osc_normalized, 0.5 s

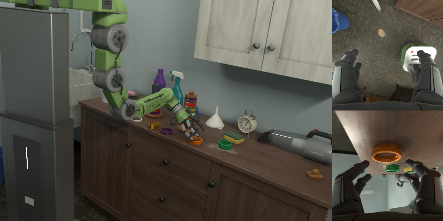R 460 -504 49, -1 -76 -65, 100 -1 -1, 81, tips 18 -49 147, 18 48 146, -18 48 146, -18 -50 147. L 364 478 59, 0 0 -100, 0 -100 0, 126, tips 18 74 147, 18 -74 147, -18 -74 147, -18 74 147. Base. Camera -987 -876 646, 89 34 -31, 39 -92 9

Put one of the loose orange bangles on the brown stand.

[0.000, -0.017, -0.084, -0.004, -0.006, 0.004, -0.05, 0.000, -0.003, -0.005, 0.000, -0.041, 0.000, 0.000, -0.046, 0.000, 0.000, 0.050, 0.000, 0.000, 0.000, 0.000, 0.000, 0.000, 0.000, -1.00, 0.000, 0.000, 0.000, 0.000, 0.000, 0.000, 0.000, 0.000, 0.000, 0.000, 0.000, 0.000, 0.000, 0.000, 0.000]
